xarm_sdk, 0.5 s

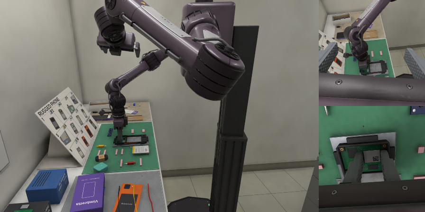R 456 -22 25, 1 0 -100, 24 -97 1, 28. L 352 174 494, 15 -88 -45, -99 -11 -13, 110. Base. Camera 100 932 562, 14 -93 -34, -99 -14 0
right.set_servo_cartesian([456.5, -22.0, 24.9, 179.7, -0.4, 14.2])
right.set_gripper_position(219)
left.set_servo_cartesian([352.1, 173.8, 493.8, -164.0, -62.1, -98.1])
left.set_gripper_position(850)
base.move(0.0, 0.0, 0.0)

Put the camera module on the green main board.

right.set_servo_cartesian([456.2, -19.3, 34.7, 179.7, -0.4, 14.2])
left.set_servo_cartesian([352.3, 174.0, 493.7, -163.9, -62.1, -98.1])
